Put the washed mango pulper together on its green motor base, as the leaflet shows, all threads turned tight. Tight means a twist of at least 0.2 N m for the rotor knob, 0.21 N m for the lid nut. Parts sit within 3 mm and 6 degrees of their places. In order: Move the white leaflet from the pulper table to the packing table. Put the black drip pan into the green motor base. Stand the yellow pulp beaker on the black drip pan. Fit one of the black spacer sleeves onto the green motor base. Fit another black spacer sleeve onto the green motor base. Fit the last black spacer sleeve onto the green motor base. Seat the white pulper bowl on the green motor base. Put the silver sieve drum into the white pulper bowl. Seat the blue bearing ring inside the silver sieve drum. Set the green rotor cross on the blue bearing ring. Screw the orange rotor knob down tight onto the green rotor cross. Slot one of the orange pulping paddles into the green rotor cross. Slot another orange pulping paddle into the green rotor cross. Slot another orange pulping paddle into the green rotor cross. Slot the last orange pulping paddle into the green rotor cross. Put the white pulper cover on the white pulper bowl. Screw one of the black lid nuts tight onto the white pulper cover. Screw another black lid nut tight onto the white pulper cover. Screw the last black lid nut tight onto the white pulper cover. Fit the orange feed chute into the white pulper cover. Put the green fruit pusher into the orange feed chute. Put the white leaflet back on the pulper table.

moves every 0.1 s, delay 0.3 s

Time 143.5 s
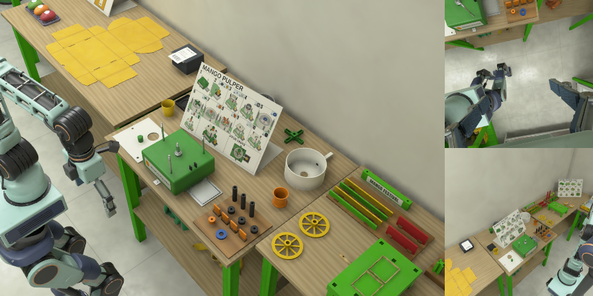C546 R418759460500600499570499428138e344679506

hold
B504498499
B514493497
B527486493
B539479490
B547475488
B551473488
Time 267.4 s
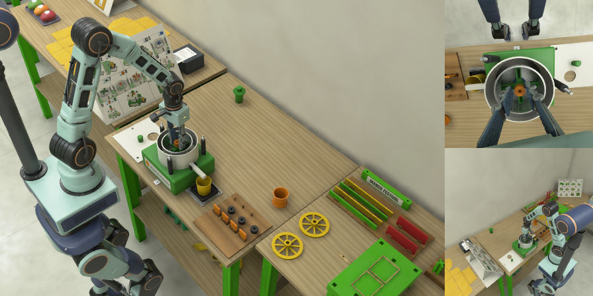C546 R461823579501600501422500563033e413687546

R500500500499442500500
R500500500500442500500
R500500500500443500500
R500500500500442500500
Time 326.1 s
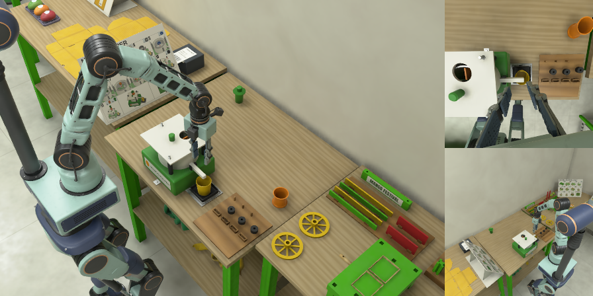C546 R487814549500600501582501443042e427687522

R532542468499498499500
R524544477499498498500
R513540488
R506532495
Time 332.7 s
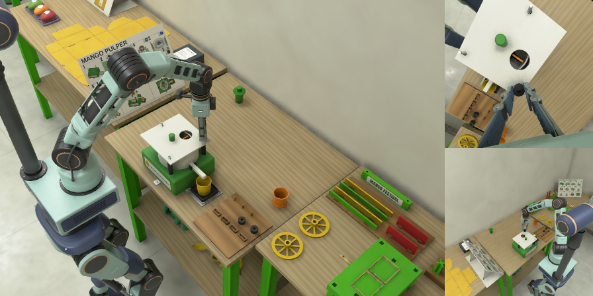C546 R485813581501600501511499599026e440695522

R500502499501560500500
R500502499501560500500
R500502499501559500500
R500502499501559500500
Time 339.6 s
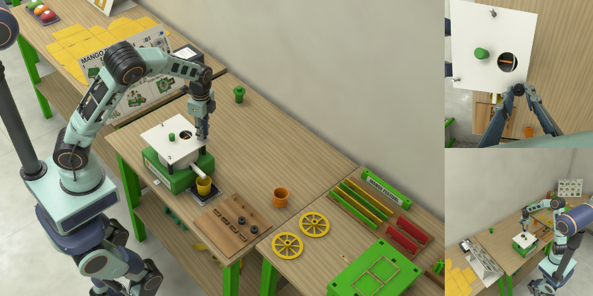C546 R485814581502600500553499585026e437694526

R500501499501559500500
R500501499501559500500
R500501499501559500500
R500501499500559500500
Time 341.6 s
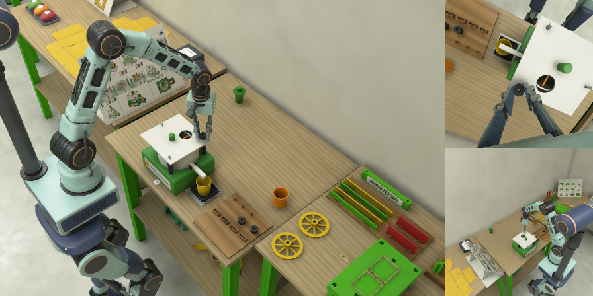C546 R485814581501600501404501526026e421692550

R501500500500503500509
hold
hold
R499500500500495500500
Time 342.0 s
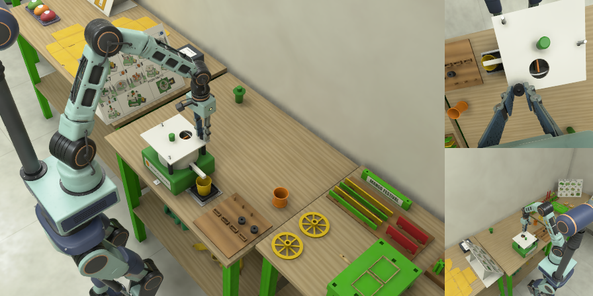C546 R485814581501600501431500572027e419692553

R499500500500475500500
R500500500500454500500
R500500500500443500500
R500500500499441499500
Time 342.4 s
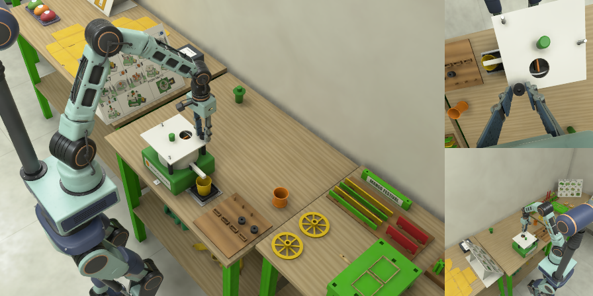C546 R485814581501600501429500571035e419692553

R500500500499441499500
R500500500499441500500
R500500500500442500500
R500500500500442500500
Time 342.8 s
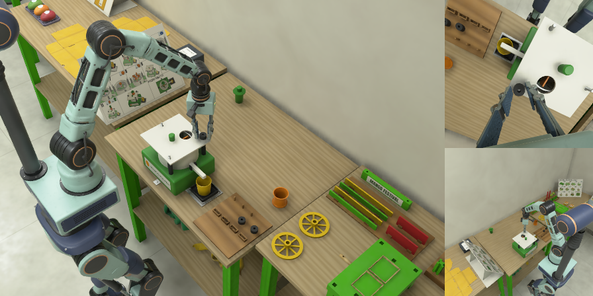C546 R485814581502600501400502501035e421691549

R500500499499442500500e509500486
R500500500499441500500
R500500500500441500500
R500500500500442500500
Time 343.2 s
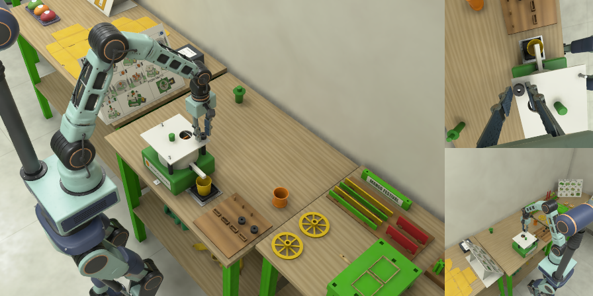C546 R485814581502600501436502423035e424691544

R500500500499441500500
R500500500499441500500
R500500500499441500500
R500501500500441500500
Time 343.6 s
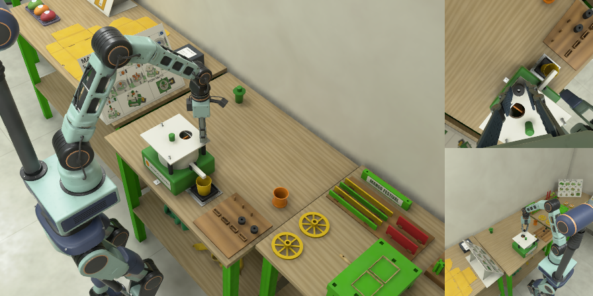C546 R485814581502600501518501402035e428691539

R500501500500441500500
R499500500499441500500
R499500500499441500500
R500500500500442500500
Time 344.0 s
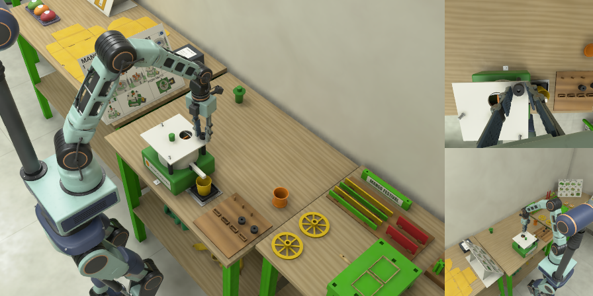C546 R485814581502600501588499452035e431692534

R501500500500441500500
R500500500500442500500e511505484
R500500500500441500500
R500500499500441499500
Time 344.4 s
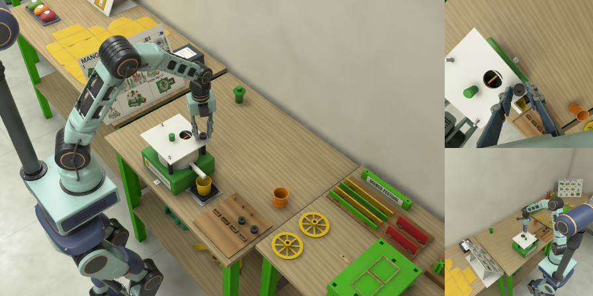C546 R485814581501600501593498537035e435693529

R500501500500442499500
R500500500499445500500
R500500500499465500500
R500500500500486500465
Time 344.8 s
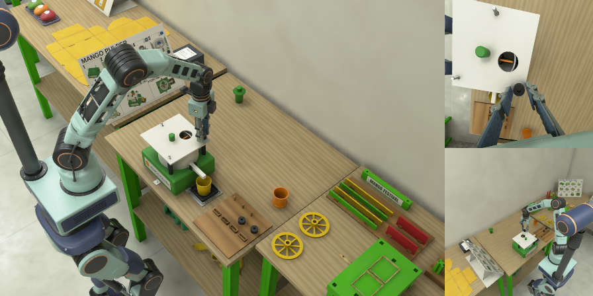C546 R485814581501600501530499595035e439695523

hold
hold
R500500500500500500500
hold
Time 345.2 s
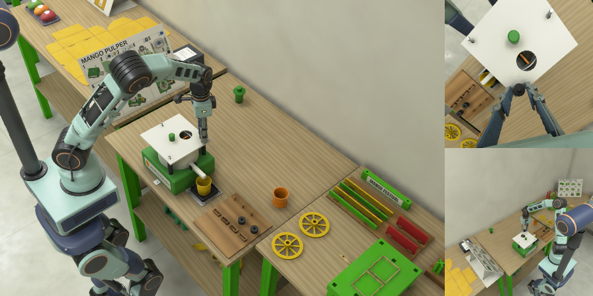C546 R485814581501600501477500597034e442697519

hold
hold
hold
R500501500500525500500
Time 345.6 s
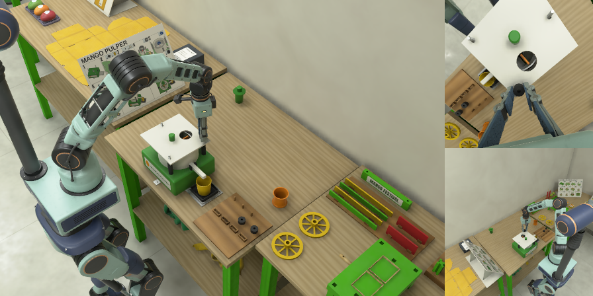C546 R485814581501600501476500597026e442697519

R500501500500549500500
R500501500501558500500
R500501500501559500500
R500501500501559500500
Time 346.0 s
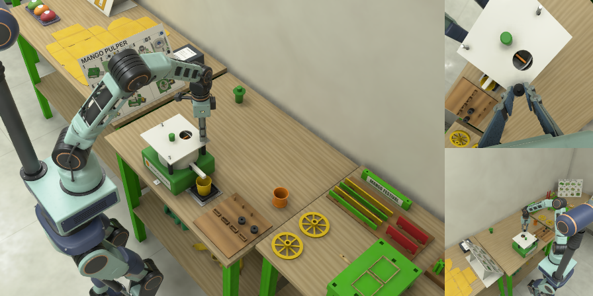C546 R485814581501600501501499600026e441696521

R500501499501559500500
R500501499501559500500
R500501499501558500500
R500501499501558500500
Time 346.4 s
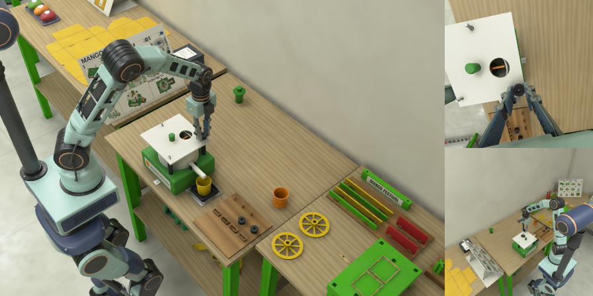C546 R485814581501600500578499563026e437694527

R500501499500559500500e494497509
R500501499500560500500
R500501499500559500500
R500501499501559500500
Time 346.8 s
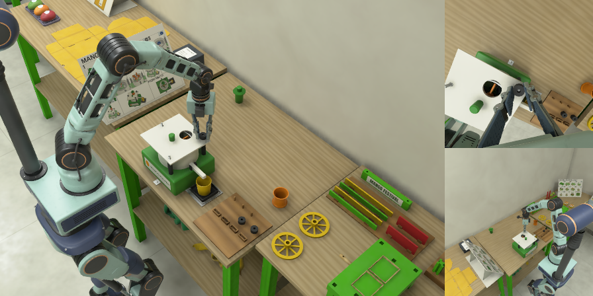C546 R485814581501600501598499480026e432692532

R500501499501559500500
R500500499501559501500
R500500499501558501500
R500500500501558500500
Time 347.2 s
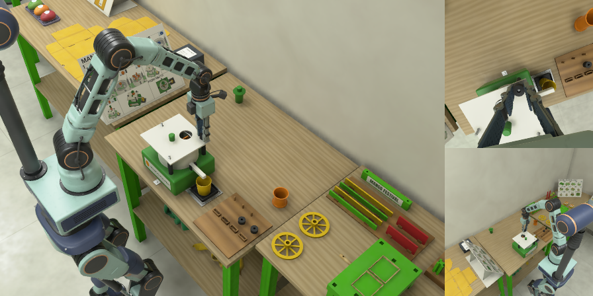C546 R485814581502600501546500411026e429691537

R500500500501559500500
R500500500501559500500
R500500500501559500500
R500500500501558499500
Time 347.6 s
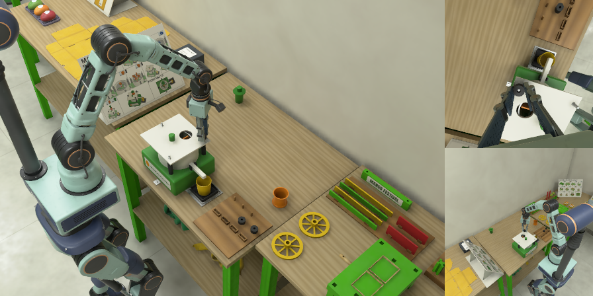C546 R485814581501600500461501408026e426691542

R500500500501559499500
R500500500501559499500e494500507
R500500500501559499500
R500500500501558499500
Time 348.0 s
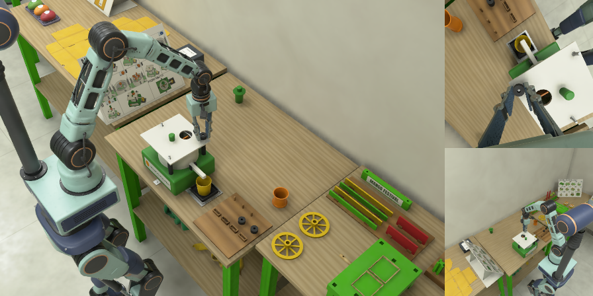C546 R485814581501600500404501471026e423691547

R500500500501554499500
R501500500500535499500
R501500500500514500510
R501500500500503500509
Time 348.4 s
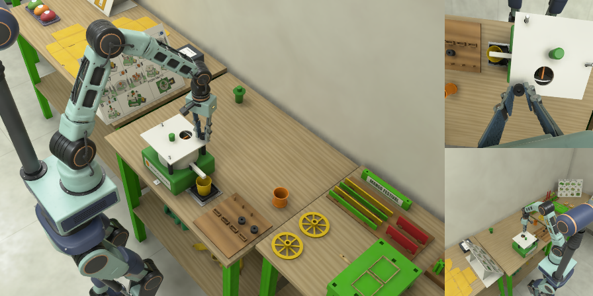C546 R485814581501600501417500556026e421692551

hold
hold
R499500500500496500500
R500500500500475499500
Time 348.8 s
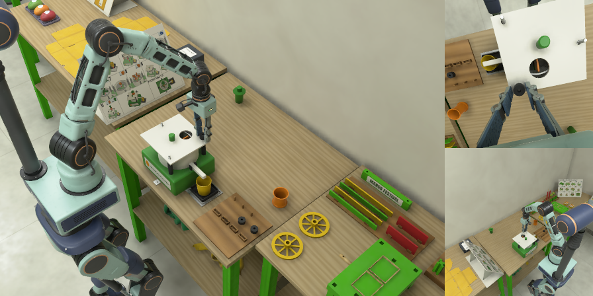C546 R485814581501600501431500573035e419692553

R500500500500454499500
R500500500499444500500
R500500500499442500500
R500500500499441500500
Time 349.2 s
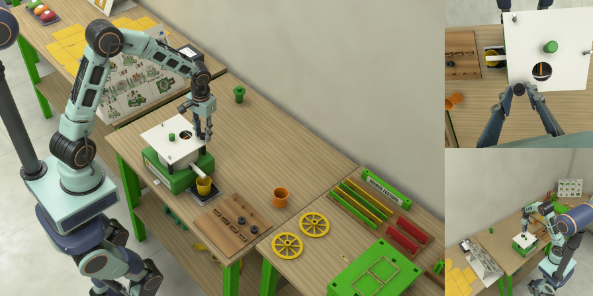C546 R485814581502600501415501553035e420692552

R499500500500441500500
R500500500500442500500
R500500500499442500500
R500500500499441500500
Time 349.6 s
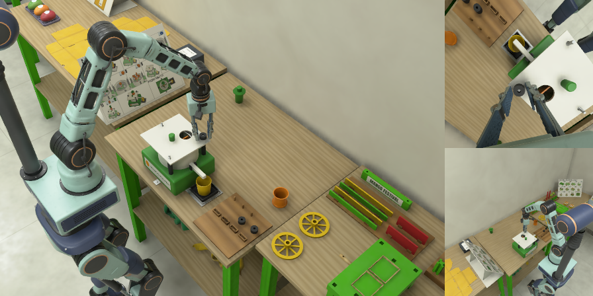C546 R485814581502600500405502468035e423691548

R500500500500441500500
R500500500500442500500
R500500500500441500500
R500500500499441500500
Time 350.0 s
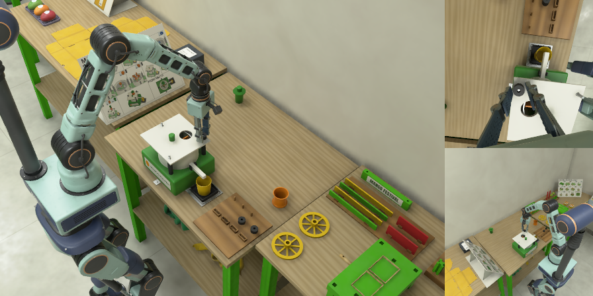C546 R485814581502600501464501407035e426691543

R500500500499441500500
R500500500500441500500e509502486
R500500500500441500500
R500501499499441500500
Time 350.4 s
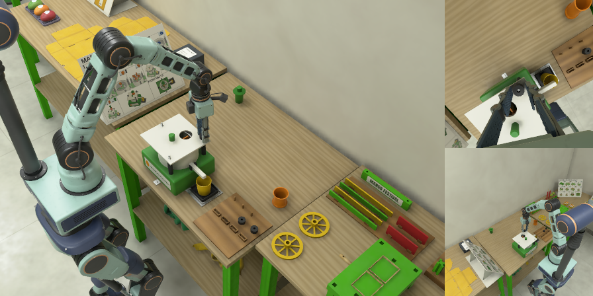C546 R485814581502600501549500413035e429691538

R500501500499441500500
R500500500500442500500
R500500500500442500500
R500500500500441499500
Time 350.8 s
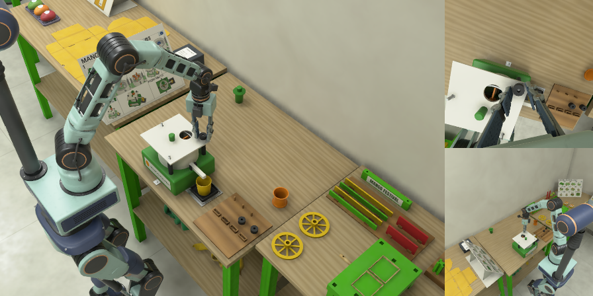C546 R485814581501600500599499483035e432692533

R500500500500441499500
R500500500499441500500e512506484
R500500500499442500500
R500501500500441500500
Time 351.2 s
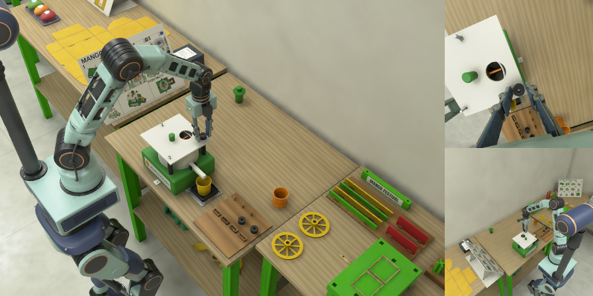C546 R485814581502600501576498566035e436693528

R499500500500445500500
R500500500500465500500
R501500500500487500465
hold
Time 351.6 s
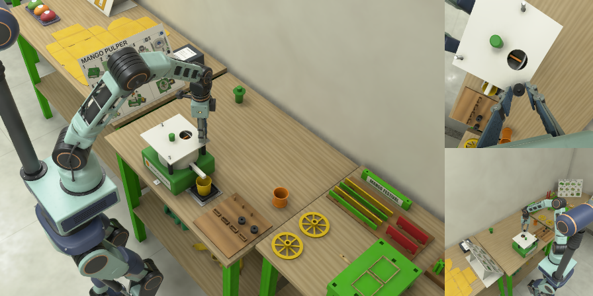C546 R485814581501600501498499600035e441696521

hold
hold
hold
hold
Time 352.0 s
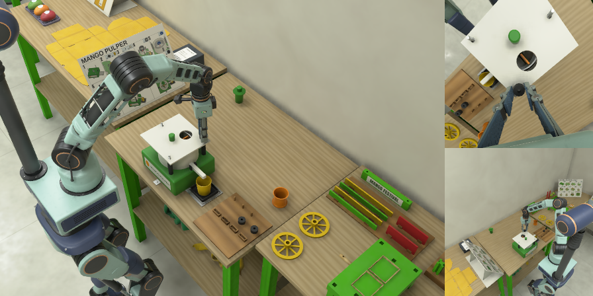C546 R485814581501600501476499597027e443697519

hold
hold
R500500500500523500500
R500500500500546500500
R500500500500555500500
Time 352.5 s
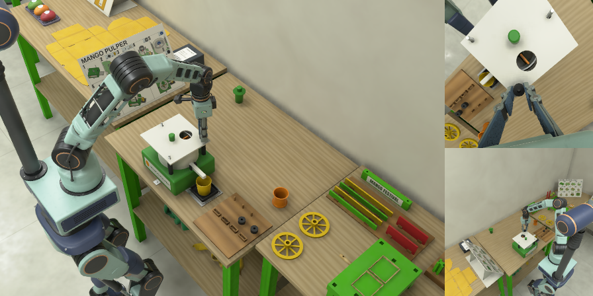C546 R485814581501600501477499597026e443697519

R500500500501556500500
R500500500501556500500
R500500500501556500500
R500500500501556500500
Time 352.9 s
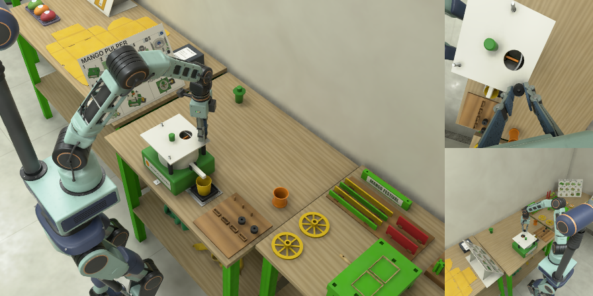C546 R485814581501600501530499595026e439695523

R500500500501555500500
R500500500501555500500
R500500500501555500500
R500500500501556500500
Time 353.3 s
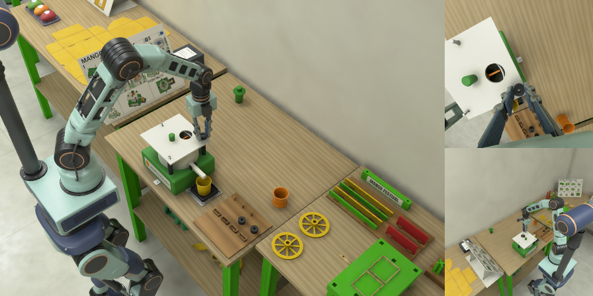C546 R485814581501600500591499541026e435693529

R500500500501556500500
R500500500501555500500
R500500500501555500500e495499507
R500500500501555500500
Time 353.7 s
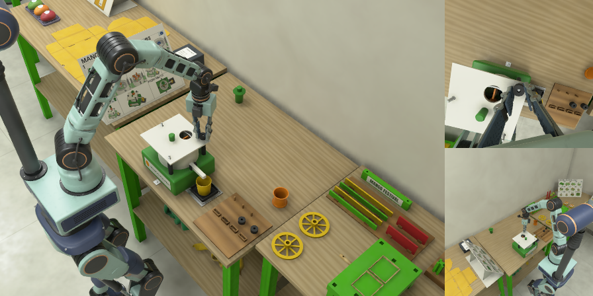C546 R485814581501600501592499460026e431692534

R500500500501556500500
R500500500501556500500
R500500500501555500500
R500500499502555500500
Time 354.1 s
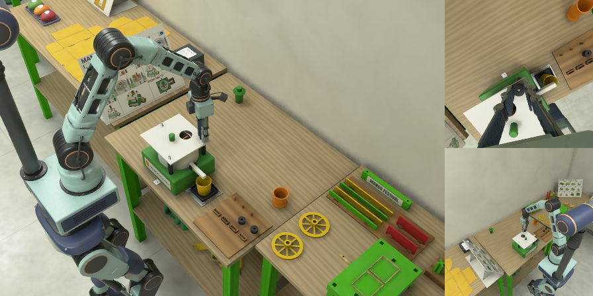C546 R485814581502600500533500406026e429691539

R500500499502556500500
R500500500501556500500
R500500500501556499500
R500500500501555499500
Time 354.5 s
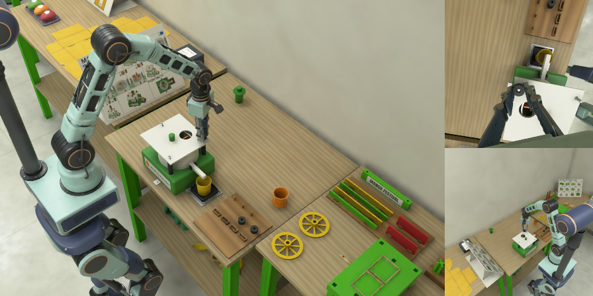C546 R485815581501600500452501412026e426691543

R500500500501554499500
R500500500501550499500
R500500500501545499500
R500500500500536500500
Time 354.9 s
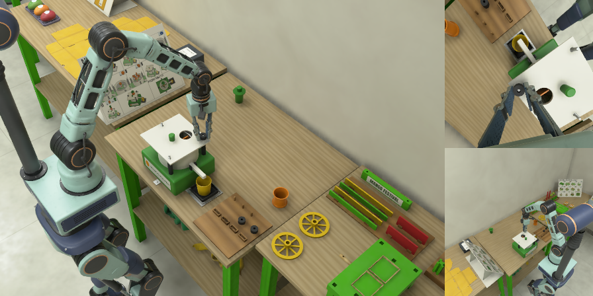C546 R485815581501600500403501477026e423692548

R500500500500527500500
R500500500500516500500
hold
hold
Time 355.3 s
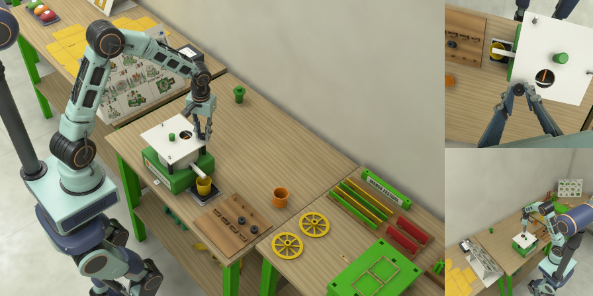C546 R485815581501600501409501541026e420692552

R500500500500502500510
R500500500500502500509
hold
hold
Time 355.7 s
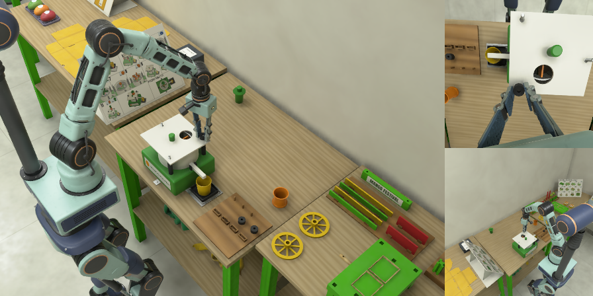C546 R485815581501600501415501552026e420692553

R500498500
R500488500
R501478498500499500500
R504475492500492500500
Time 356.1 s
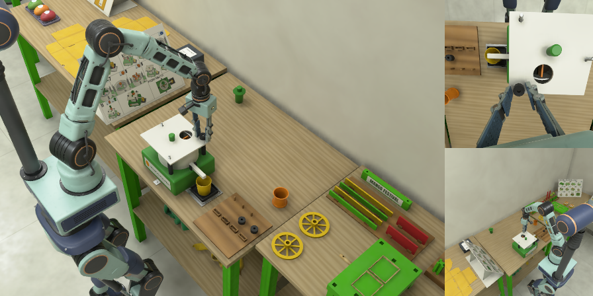C546 R485815581501600501415501553035e420692553

R509479484500483500507
R515492473500471500500
R520507463499461500500
R524519454499453500500
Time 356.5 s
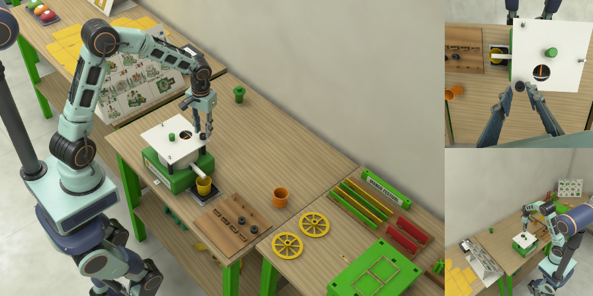C546 R486807579501600501413501549035e417690549

R527525450499447500500e531508479
R528527447500445500500
R528527448500445500500
R527527449500445500500
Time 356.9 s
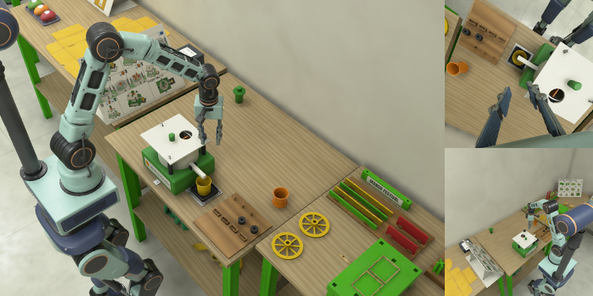C546 R494808564501600501400501497042e423690543

R527528448500445500500
R527528448500446499500
R526528451500447499500
R522528458499454499500
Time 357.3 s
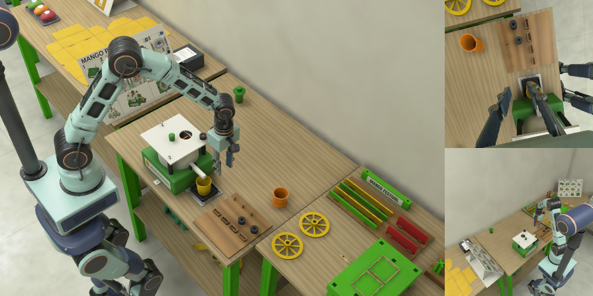C546 R506820542500600501435501424042e439696532

R519531464499462499500
R513532476500474499500
R507531485500484500500
R503525494500492499500
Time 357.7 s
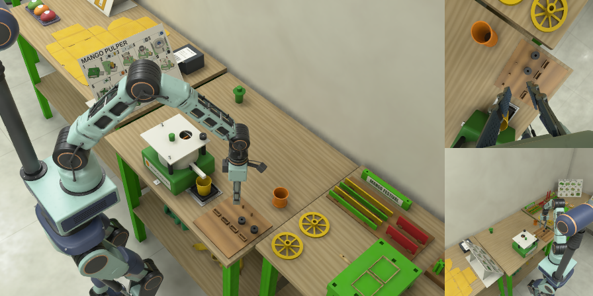C546 R518833521500600500505500400042e452705517

R501518499
R500509500
R500503500499500500500
hold
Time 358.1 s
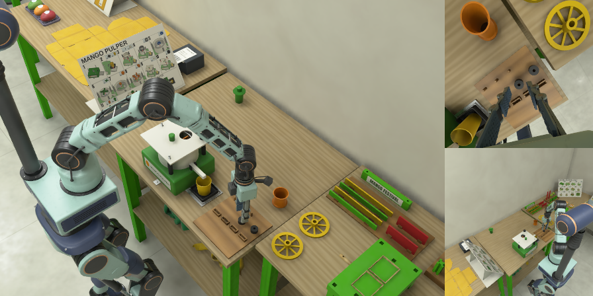C546 R522846513500600500533500406042e459714511

hold
R500506500
R500511500500501500500
R500514500
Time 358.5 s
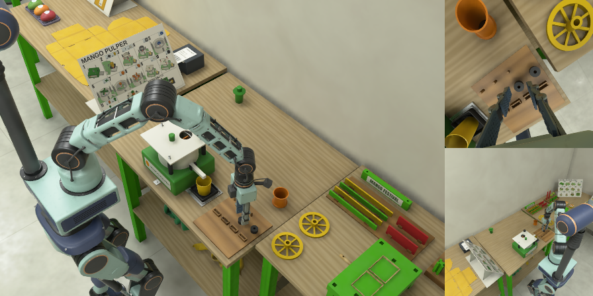C546 R522848513500600500533500406042e460715511

R500513500
R500508500
hold
R500500501
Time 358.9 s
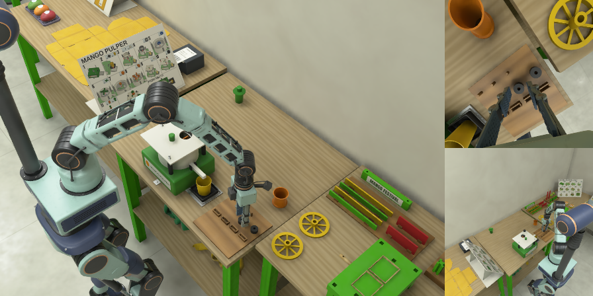C546 R522852513500600500532500405042e462718512

R500500501500500500460
R500500500500500500460
R500500499500500500460
R500500500500500500464
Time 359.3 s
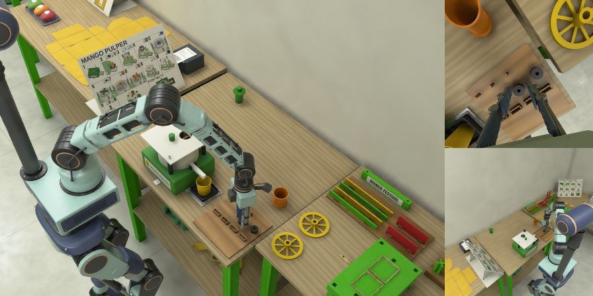C546 R522854513500600500532500405042e463719512

hold
hold
hold
hold
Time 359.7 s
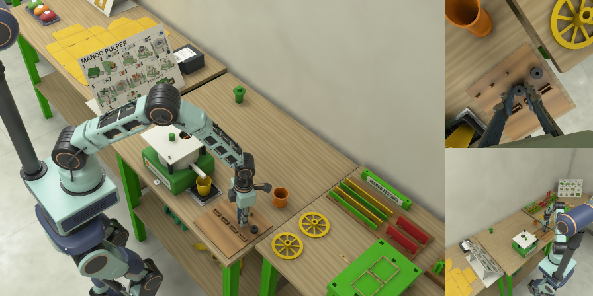C546 R522854513500600500532500405027e463719512

R500489500
R499476500500499500500
R497459503500496500500
R493449508500491501500
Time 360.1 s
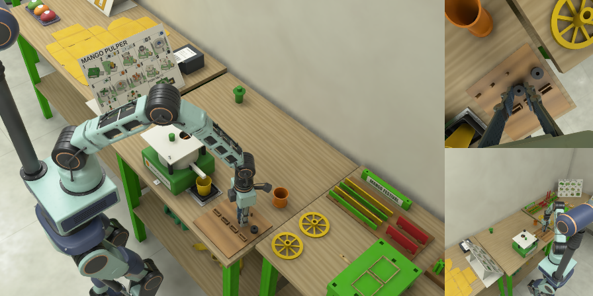C546 R522854514500600500532500405026e463719512

R486446517500482501500
R477450525500472501500
R470461533500462501500
R465470539500454501500
